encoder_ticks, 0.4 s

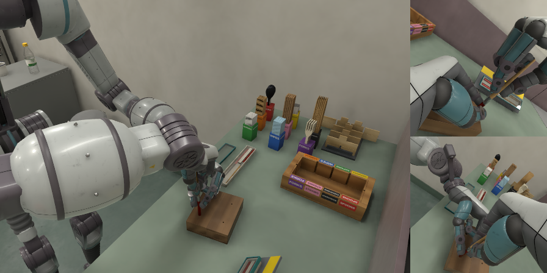R joints 92 13 -94 88 98 -51 -34, 582 238 149, -1 -1 -100, -22 98 -1, 0, tips 21 44 153, 25 67 155, 9 54 82. L joints -4 23 5 116 57 -27 43, 578 244 84, 47 -81 -35, -87 -50 -1, 0, tips 21 -45 153, 25 -69 155, 9 -56 78. Torso joints 533. Camera 976 -158 706, -56 59 -58, 73 68 0
3090,2197,977,3053,3159,1469,1656,0,21,44,153,25,67,155,9,54,82,2007,2314,2102,3364,2697,1736,2536,0,21,-45,153,25,-69,155,9,-56,78,533

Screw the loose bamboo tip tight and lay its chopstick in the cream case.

3097,2231,949,3170,2819,1527,2213,0,23,54,150,27,56,151,9,55,79,2006,2314,2102,3363,2697,1737,2535,0,23,-57,150,27,-56,150,9,-56,78,533
